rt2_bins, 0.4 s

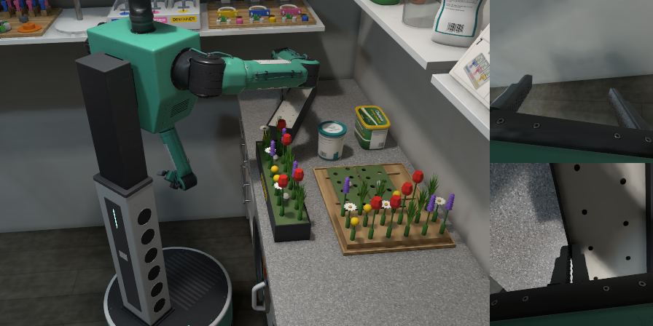R 730 -107 985, 15 3 -99, 30 -95 2, 4. L 331 285 586, 23 87 -44, 59 -49 -64, 110. Base. Camera -893 -1176 1939, 65 52 -56, 62 -79 -2

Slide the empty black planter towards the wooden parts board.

0 103 152 129 128 127 126 255 127 128 128 128 128 128 0 128 128 128
